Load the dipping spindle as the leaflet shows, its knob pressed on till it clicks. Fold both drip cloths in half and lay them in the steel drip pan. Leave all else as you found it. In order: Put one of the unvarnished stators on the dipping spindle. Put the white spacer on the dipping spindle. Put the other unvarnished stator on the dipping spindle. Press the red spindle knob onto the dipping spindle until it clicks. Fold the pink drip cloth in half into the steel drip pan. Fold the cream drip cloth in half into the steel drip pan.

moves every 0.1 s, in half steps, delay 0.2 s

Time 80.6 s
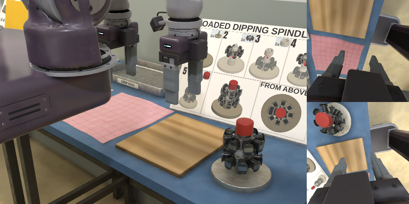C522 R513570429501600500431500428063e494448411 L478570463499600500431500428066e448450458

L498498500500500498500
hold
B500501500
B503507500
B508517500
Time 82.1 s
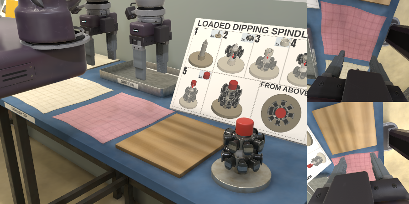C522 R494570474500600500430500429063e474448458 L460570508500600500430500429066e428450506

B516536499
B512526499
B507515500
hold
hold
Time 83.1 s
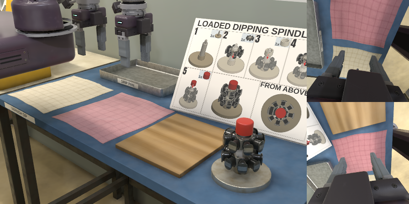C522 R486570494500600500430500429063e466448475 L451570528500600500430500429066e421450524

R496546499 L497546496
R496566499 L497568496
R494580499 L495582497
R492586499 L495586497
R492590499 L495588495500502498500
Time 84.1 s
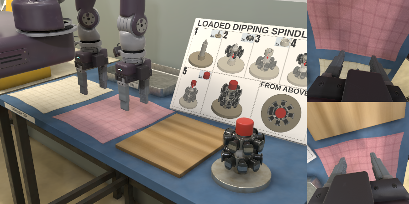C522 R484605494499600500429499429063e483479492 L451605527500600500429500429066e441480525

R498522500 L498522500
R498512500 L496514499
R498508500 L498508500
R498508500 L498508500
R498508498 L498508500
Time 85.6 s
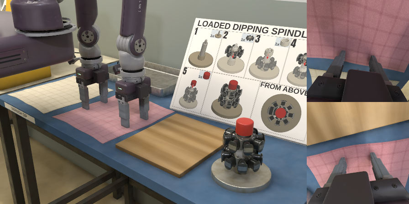C522 R484615494501600500429500429063e485488494 L451614527500600500429500429065e441488525

Re450510451
Re450508451
Le521506503
Le521506503
hold
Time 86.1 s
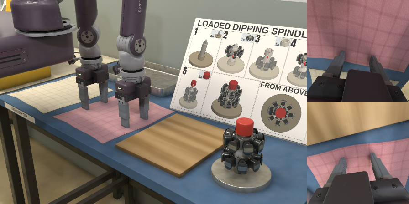C522 R484615494501600500429500429063e485488494 L451614527500600500429500429065e440489525

R500504500500500500500 L498508500
R500504500500500500490 L498506500500500500490
R498504502 L496506501
R498504502500500500490 L494506501500500500490
R496504501500500500490 L494506501500500500490
R496504503500500500490 L492506503500500500490
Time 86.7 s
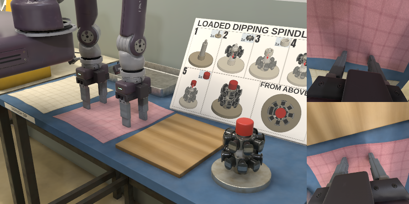C522 R484615494501600500429501430054e485488494 L451614527500600500429501429047e440489525

R496504503500500500490 L492506503500500500490
R497504505500500500490 L494506503500500500490
R495504505500500500490 L493506505498500500490
R497504505500498500490 L495506505498500500490
R497504505500498500490 L495504505500502500490
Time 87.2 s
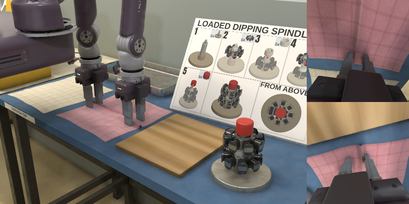C522 R484615494501600500429501430035e484488495 L450614527501600500429501429027e440488526

R497504505500500500490 L497506505500502500491
R495504505502500500490 L495506505500500500491
R494502503500500500492 L495506505500500500495
R496502503500500500493
R499502504500500500495
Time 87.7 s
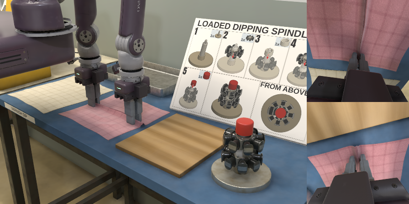C522 R483615494501600500429501429006e483488495 L450614527501600500429501429004e440488526

hold
hold
L494506503500500502490
hold
hold
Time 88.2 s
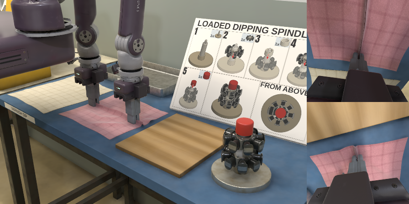C522 R483615495501600500429500430003e483488495 L450614527501600500429501430003e440488526

hold
hold
hold
hold
hold
hold
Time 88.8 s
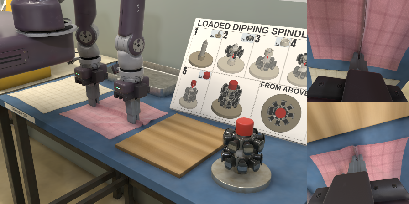C522 R483615495501600500429500430003e483488495 L450614527501600500429501430003e440488526

hold
L494504503
R498492502 L495494505
R498480502 L495480505
R498456502 L499456504
R498436502 L498436502
R497426505 L497424507500498500500e466432503
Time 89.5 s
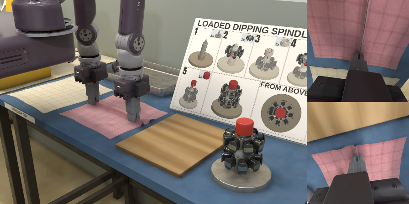C522 R483612495501600500429501430003e482483494 L449612528500600500429500430003e438484526

R498422512498498502500 L494420513
R497420523 L493418521
R496422529 L492422527498500502500
R496438525 L493440523498498502500
R495456519 L495456519
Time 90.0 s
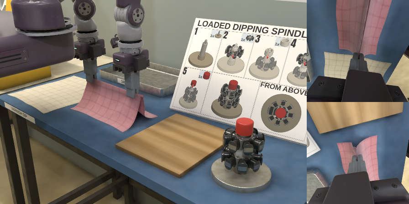C522 R483592499500600500430500429003e474464490 L449590532501600500429501429003e427465528

R496464517500498500500 L494466515
R496466515 L494468513
R496470511 L496470513
R497476508 L496474511
R499486504 L497484507
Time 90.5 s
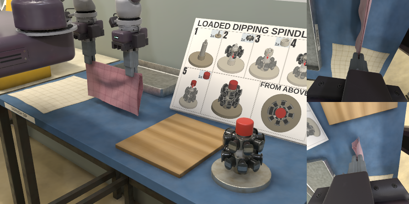C522 R482580504500600500430500428003e469456487 L447579537501600499430500429003e421457530

hold
hold
hold
R498498498
hold
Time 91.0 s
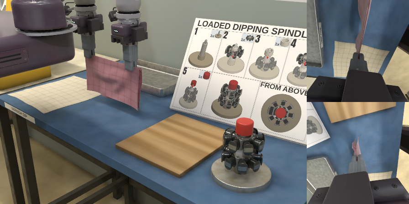C522 R482578505500600500430500428003e468455487 L447577538500600499430500429003e420456530

hold
hold
hold
hold
hold
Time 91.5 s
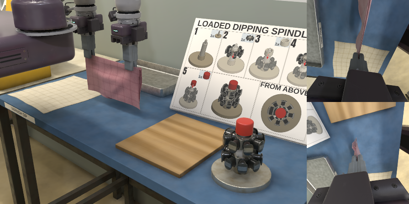C522 R482578505500600500430500428003e468455487 L447577538500600499430500429003e420456530

hold
hold
hold
R500500512 L498500512
R500502528 L500502528
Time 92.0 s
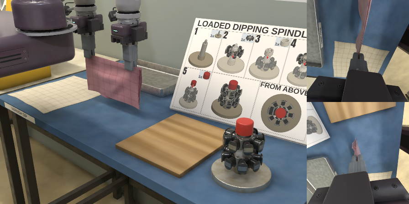C522 R482578505500600500430500428003e468454487 L447577538500600500430500429003e420456530

R502504552 L502504552
R505506574 L503506574
R507508588 L503508589
R505508592 L503508592
R505508592 L503508592
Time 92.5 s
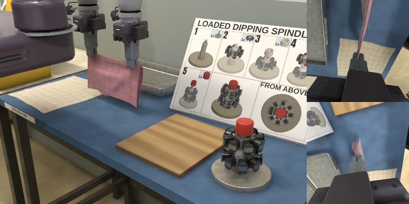C522 R482579518500600499430499428003e467459495 L448578551500600499430499429003e420459540

R507508590 L505510588
R514514581502500498500 L512514581504498499500
R523522572504500497500 L521520572504498497500
R531528558506500497500 L531528560505500495500
R537534549506500497500 L537534549507500495500
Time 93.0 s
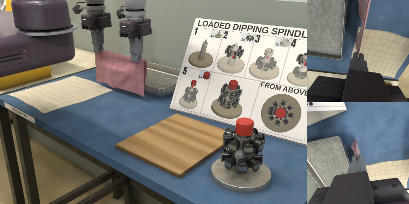C522 R485583542500600500430500428003e468469507 L451582575500600499430500428003e421467554

R543538542507500495500 L539536543507500495500
R542538538507500495500 L540536541505500495500
R540538537507500495500 L538536539505500493500
R538536537507500495500 L536536537507500493500
R537536535507498495500 L535536535507500493500
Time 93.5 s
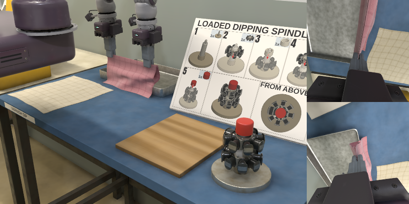C522 R495592556502600504430505429003e474483513 L461592588504600502430505428003e426480561

R537534533507498495500 L535534535505500495500
R537532531505500495500 L535530535505500495500
R535528533505500495500 L533528534505500495500
R533524532505500495500 L531524532505500495500
R533522530505500495500 L533520532507500493500
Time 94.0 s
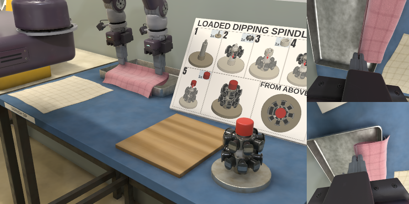C522 R505602566505599509431510429003e478497517 L471601598508599506431510429003e430494565

R535520529505500495500 L533520530
R532520528505500495500 L531520530505500495500
R528518524 L526516527
R521514517504500497500 L519512519503498495500
R511506508504500497500 L510506511
